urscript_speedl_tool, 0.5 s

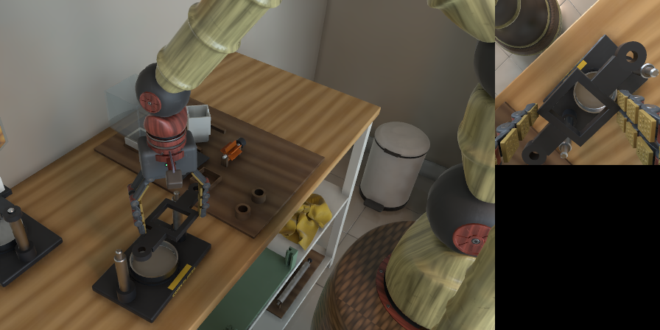R -101 676 629, 1 100 1, -95 1 -30, 102. Camera 1674, 4 65 76, 100 -6 0

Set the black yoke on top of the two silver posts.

speedl(in_tool([-0.015, 0.024, -0.001, -0.01, -0.01, 0.02]), a=5)
rq_move(77)
